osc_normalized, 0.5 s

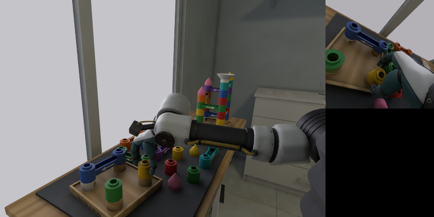R 462 -309 84, 0 0 -100, 82 -57 0, 57, tips 15 11 124, 24 83 125, 7 83 125, -10 40 66, -21 40 59. Base. Camera 291 176 410, 23 -94 -27, -97 -24 2

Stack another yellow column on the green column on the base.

[-0.144, -0.289, 0.212, -0.004, 0.001, -0.062, -0.19, 0.000, 0.000, 0.000, 0.000, 0.000, 0.000, 0.000, 0.000, 0.000, 0.000, 0.000, 0.000, 0.003, -0.006, 0.010, 0.000, 0.000, 0.000]
